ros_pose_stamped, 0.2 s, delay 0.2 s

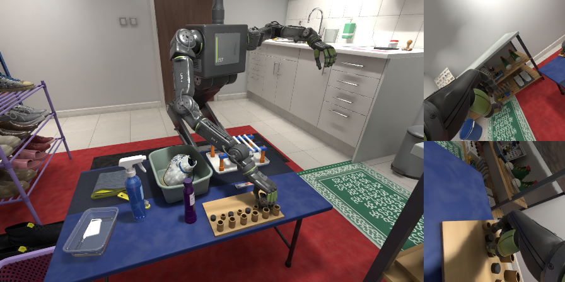R 617 -246 30, 22 -17 -96, 87 48 11, 14, tips 14 26 124, 15 67 125, 7 43 75, -10 40 66, -21 39 60. L 393 412 446, 36 -14 -92, -85 35 -39, 30, tips 15 -24 124, 21 -69 126, 4 -70 125, -13 -71 121, -27 -72 110. Base. Camera 980 -777 631, -70 54 -47, 61 79 0
right_pose: {position: {x: 0.6169, y: -0.2461, z: 0.0295}, orientation: {x: 0.511, y: 0.848, z: -0.017, w: 0.139}}
right_gripper: {position: 0.0144}
right_thumb: {thumb_x: 0.0141, thumb_y: 0.0260, thumb_z: 0.1244}
right_index: {index_x: 0.0149, index_y: 0.0673, index_z: 0.1251}
right_middle: {middle_x: 0.0066, middle_y: 0.0434, middle_z: 0.0747}
right_ring: {ring_x: -0.0097, ring_y: 0.0402, ring_z: 0.0659}
right_little: {little_x: -0.0209, little_y: 0.0391, little_z: 0.0595}
left_pose: {position: {x: 0.3934, y: 0.4117, z: 0.4462}, orientation: {x: -0.548, y: 0.813, z: -0.161, w: 0.115}}
left_gripper: {position: 0.0304}
left_thumb: {thumb_x: 0.0153, thumb_y: -0.0244, thumb_z: 0.1242}
left_index: {index_x: 0.0210, index_y: -0.0695, index_z: 0.1256}
left_middle: {middle_x: 0.0040, middle_y: -0.0701, middle_z: 0.1255}
left_ring: {ring_x: -0.0126, ring_y: -0.0707, ring_z: 0.1213}
left_little: {little_x: -0.0273, little_y: -0.0723, little_z: 0.1095}
base: {forward: 0.0000, left: 0.0000, turn_left: 0.000}

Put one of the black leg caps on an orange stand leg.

right_pose: {position: {x: 0.6155, y: -0.2464, z: 0.0262}, orientation: {x: 0.510, y: 0.849, z: -0.016, w: 0.139}}
right_gripper: {position: 0.0038}
right_thumb: {thumb_x: 0.0149, thumb_y: 0.0320, thumb_z: 0.1245}
right_index: {index_x: 0.0156, index_y: 0.0586, index_z: 0.1253}
right_middle: {middle_x: 0.0065, middle_y: 0.0434, middle_z: 0.0747}
right_ring: {ring_x: -0.0097, ring_y: 0.0402, ring_z: 0.0656}
right_little: {little_x: -0.0215, little_y: 0.0391, little_z: 0.0597}
left_pose: {position: {x: 0.3937, y: 0.4113, z: 0.4463}, orientation: {x: -0.548, y: 0.813, z: -0.161, w: 0.114}}
left_gripper: {position: 0.0306}
left_thumb: {thumb_x: 0.0154, thumb_y: -0.0242, thumb_z: 0.1243}
left_index: {index_x: 0.0210, index_y: -0.0697, index_z: 0.1256}
left_middle: {middle_x: 0.0040, middle_y: -0.0702, middle_z: 0.1255}
left_little: {little_x: -0.0274, little_y: -0.0724, little_z: 0.1095}
base: {forward: 0.0001, left: 0.0000, turn_left: 0.000}
